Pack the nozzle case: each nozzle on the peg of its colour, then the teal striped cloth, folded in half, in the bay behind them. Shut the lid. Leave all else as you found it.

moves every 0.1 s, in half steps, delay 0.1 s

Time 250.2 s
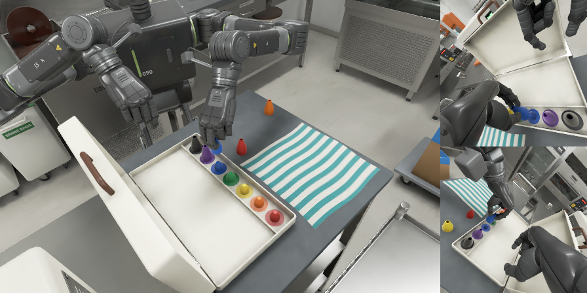C546 R445608379500600500573500432021t515522624i515572625m506543574r490540566l479539559e356593388 L485628375499600494534506594010t514468624i524444625m506442626r489457556l478458551e545603457

L502552504488500503500
L500550502
L498540502
L498530502
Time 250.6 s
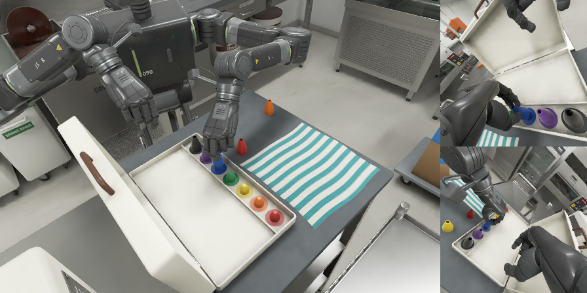C546 R445608379500600500573500432021t515522624i515572625m506543574r490540566l479539559e356593388 L485637375497599488534512593010t514468624i524444625m506442626r489457556l478458551e547609460

L500520502
L500510502
hold
hold
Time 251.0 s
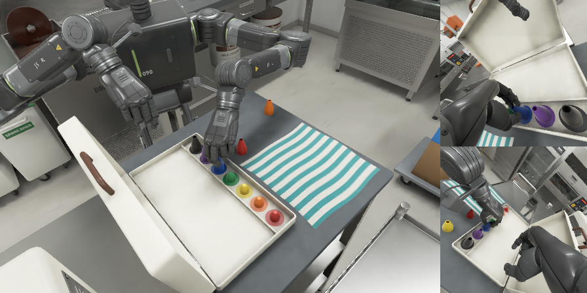C546 R445608379500600500573500432021t515522624i515572625m506543574r490540566l479539559e356593388 L485641375497599488534512593010t515468624i524444625m506442626r489457556l478458551e547611461

hold
L500500502t501494499i499503499m500503499e500494498
L500496502t500499500i500499500m500500501e500490498
L500484502t500501500m500499500
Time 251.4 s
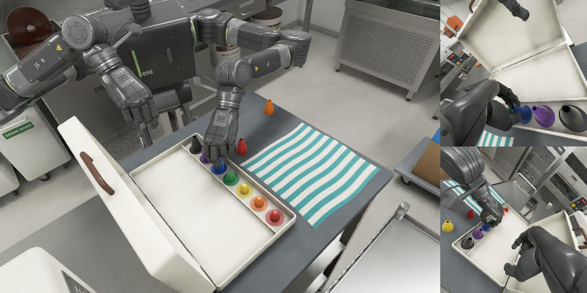C546 R445608379500600500573500432021t515522624i515572625m506543574r490540566l479539559e356594387 L485641375497599489534512593011t514469625i524443625m506442626r489457556l478458551e547610460

L500468504t500501500i500498500m500498500
L499444516t500502500i500498500m500497499
L500430534500502500500t500503500i500497500m500497500
L503446566502514500500t500508500i500489500m500490500r500501502l500500502
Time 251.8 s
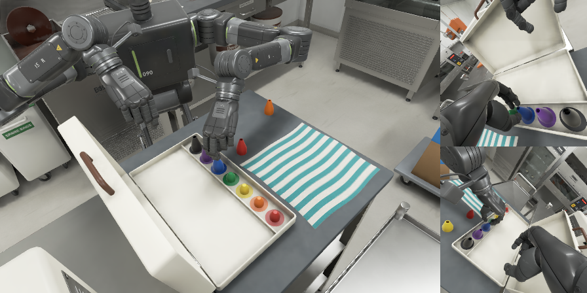C546 R445608379500600500573500432021t515522624i515572625m506543574r490540566l479539559e356594388 L485631378497599488535512593015t514471624i524441625m506439626r489457556l478458551e548605462

L504476598506526498500t501511500i500486500m500487500r500502506l501502505
L505492614508532496500t501508500r500502504l500502503
L505496616508534496500t501503500r500502507l501502505e533498571
L503498616508536498500l501501504e529498573
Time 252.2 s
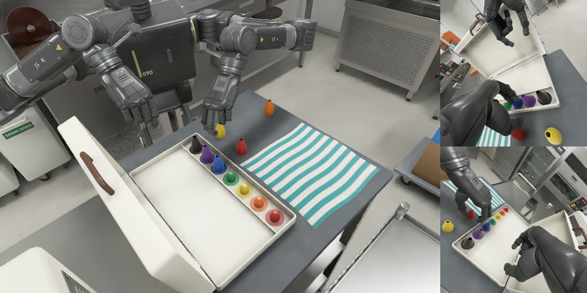C546 R445608379500600500573500432021t515522624i515572625m506543574r490540566l479539559e356594388 L487628400498600493554507584038t515480624i524428625m506427626r490459561l478460555e555605475

L503498616510534498500r500501505l501501504
L503504614510534496500
L503510606508532496500l500500501
L502528578506524498500
